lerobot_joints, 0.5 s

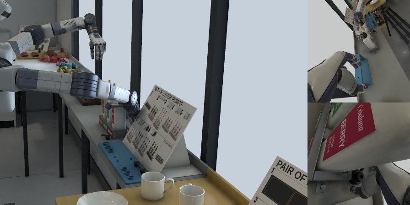R joints 89 33 -110 77 92 -31 -21, 681 -132 22, 22 -13 -97, 50 87 0, 53, tips 14 12 124, 23 80 125, 6 81 125, -10 41 66, -21 39 60. L joints 114 51 -103 54 134 -92 -70, 601 385 303, 0 0 -100, -24 97 0, 52, tips 15 -13 124, 23 -81 126, 6 -81 125, -10 -40 66, -21 -39 59. Torso joints 633. Base. Camera 36 -1906 659, 36 90 -25, 93 -37 4
{"right_j1.pos": 89.1, "right_j2.pos": 33.3, "right_j3.pos": -109.6, "right_j4.pos": 77.0, "right_j5.pos": 92.0, "right_j6.pos": -30.9, "right_j7.pos": -20.8, "right_grip.pos": 55, "right_thumb_x.pos": 14.3, "right_thumb_y.pos": 12.5, "right_thumb_z.pos": 123.8, "right_index_x.pos": 23.4, "right_index_y.pos": 80.3, "right_index_z.pos": 125.1, "right_middle_x.pos": 6.2, "right_middle_y.pos": 80.7, "right_middle_z.pos": 125.0, "right_ring_x.pos": -10.0, "right_ring_y.pos": 40.6, "right_ring_z.pos": 65.9, "right_little_x.pos": -21.4, "right_little_y.pos": 39.0, "right_little_z.pos": 59.5, "left_j1.pos": 114.1, "left_j2.pos": 51.3, "left_j3.pos": -103.5, "left_j4.pos": 53.5, "left_j5.pos": 134.4, "left_j6.pos": -91.9, "left_j7.pos": -69.9, "left_grip.pos": 55, "left_thumb_x.pos": 15.4, "left_thumb_y.pos": -13.2, "left_thumb_z.pos": 124.3, "left_index_x.pos": 23.4, "left_index_y.pos": -80.6, "left_index_z.pos": 125.5, "left_middle_x.pos": 6.1, "left_middle_y.pos": -80.7, "left_middle_z.pos": 125.1, "left_ring_x.pos": -9.7, "left_ring_y.pos": -40.3, "left_ring_z.pos": 65.6, "left_little_x.pos": -21.5, "left_little_y.pos": -39.3, "left_little_z.pos": 59.4, "t1.pos": 632.6, "forward.pos": 0.0, "left.pos": 0.0, "turn_left.pos": 0.0}

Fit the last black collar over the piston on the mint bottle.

{"right_j1.pos": 89.1, "right_j2.pos": 33.4, "right_j3.pos": -109.6, "right_j4.pos": 76.9, "right_j5.pos": 92.1, "right_j6.pos": -30.9, "right_j7.pos": -20.9, "right_grip.pos": 35, "right_thumb_x.pos": 15.1, "right_thumb_y.pos": 25.9, "right_thumb_z.pos": 122.9, "right_index_x.pos": 23.5, "right_index_y.pos": 71.3, "right_index_z.pos": 124.3, "right_middle_x.pos": 6.2, "right_middle_y.pos": 71.7, "right_middle_z.pos": 124.2, "right_ring_x.pos": -10.0, "right_ring_y.pos": 40.6, "right_ring_z.pos": 64.9, "right_little_x.pos": -21.4, "right_little_y.pos": 39.0, "right_little_z.pos": 58.5, "left_j1.pos": 114.1, "left_j2.pos": 51.3, "left_j3.pos": -103.5, "left_j4.pos": 53.5, "left_j5.pos": 134.4, "left_j6.pos": -91.9, "left_j7.pos": -69.9, "left_grip.pos": 55, "left_thumb_x.pos": 15.3, "left_thumb_y.pos": -13.4, "left_thumb_z.pos": 124.3, "left_index_x.pos": 23.4, "left_index_y.pos": -80.4, "left_index_z.pos": 125.5, "left_middle_x.pos": 5.4, "left_middle_y.pos": -81.0, "left_middle_z.pos": 125.1, "left_ring_x.pos": -10.1, "left_ring_y.pos": -40.5, "left_ring_z.pos": 65.3, "left_little_x.pos": -21.4, "left_little_y.pos": -39.6, "left_little_z.pos": 59.0, "t1.pos": 632.6, "forward.pos": 0.0, "left.pos": -0.2, "turn_left.pos": 0.0}
